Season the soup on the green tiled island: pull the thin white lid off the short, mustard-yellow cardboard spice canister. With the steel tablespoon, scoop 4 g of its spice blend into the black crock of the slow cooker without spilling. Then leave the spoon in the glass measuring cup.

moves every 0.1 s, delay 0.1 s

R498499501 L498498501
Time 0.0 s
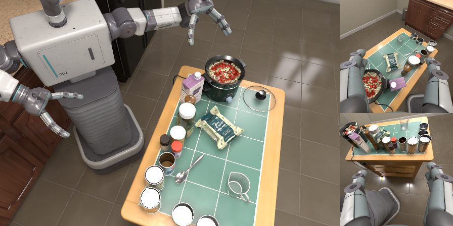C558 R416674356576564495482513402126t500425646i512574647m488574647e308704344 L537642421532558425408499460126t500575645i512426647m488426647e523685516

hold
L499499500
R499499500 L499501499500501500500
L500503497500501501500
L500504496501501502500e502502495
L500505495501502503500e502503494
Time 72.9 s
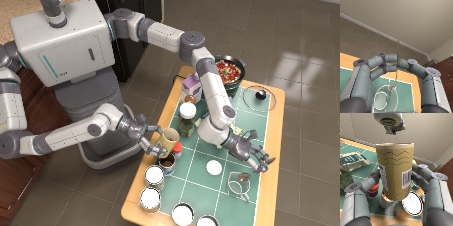C558 R497697340590530468478467408055t500463645i512535646m488534646e355707345 L585695318584535459475458413000t500509630i512495630m488496629e522667436

hold
L498498501
L498500501
L498507500e496500494
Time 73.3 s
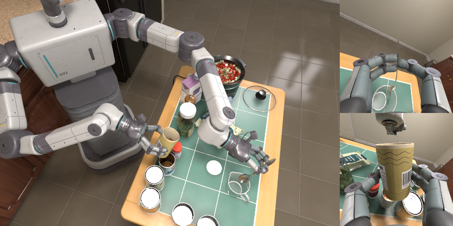C558 R497697340590530468478467408055t500463645i512535646m488534646e355707345 L585695318584535459475458413000t500509630i512495630m488496629e522667437

L497516500500499501500e495501491
L496525500500498501500e493505489
L496532500501498502500e492508486
L497530501500498503500e492506488
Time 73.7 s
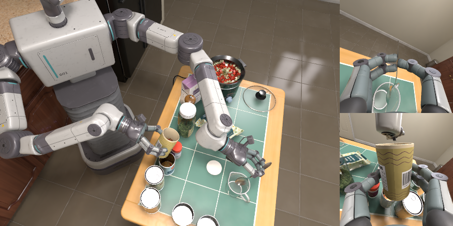C558 R497697340590530468478467408055t500463645i512535646m488534646e355707345 L585704318584536461477458412000t500509630i512495630m488496629e521668435

L498527502500498504500e493508489
L500522502500498505500e493509490
L501519501499499506500
L501514501499499507500
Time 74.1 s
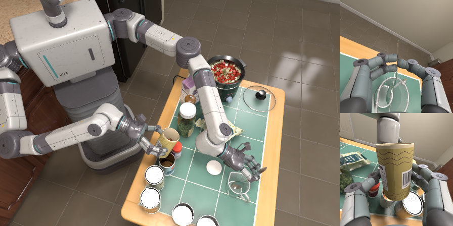C558 R497697340590530468478467408055t500463645i512535646m488534646e355707345 L585717318583542463483456412000t500509630i512495630m488496629e519671431

L500512502499499506500
L499506502
hold
hold
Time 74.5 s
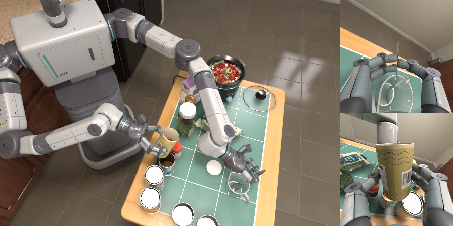C558 R497697340590530468478467408055t500463645i512535646m488534646e355707345 L586721318580546463486454412000t500509630i512495630m488496629e519673431

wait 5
Lt500490494i500508496m500513489
Lt500499500i500501500m500501500
Lt500501500i500499500m500499500
Lt500502500i500498500m500498500
Lt500502499i500498499m500498499
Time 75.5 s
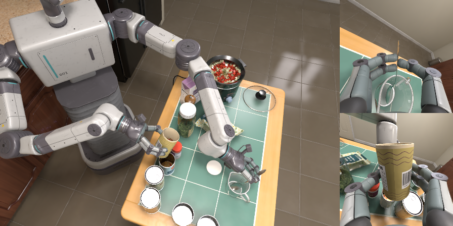C558 R497697340590530468478467408055t500463645i512535646m488534646e355707345 L586721318580546463486454412000t500510631i512494630m488494630e519673431

Lt500502499i500497500m500498499
Lt500509500i500490500m500490500
Lt500513500i500485501m500486501
Lt500516500i500482501m500482501
